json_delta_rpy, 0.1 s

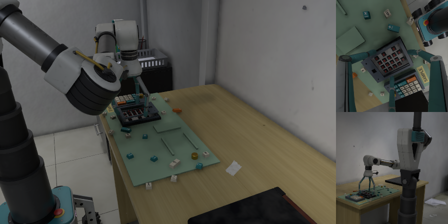R 441 -36 43, 0 0 -100, -50 87 0, 106, tips 0 -59 199, 51 29 199, -52 30 200. Base. Camera 222 -960 528, 32 82 -47, 93 -37 -2

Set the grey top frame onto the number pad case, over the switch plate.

{"arm": {"grip": 0.52}}
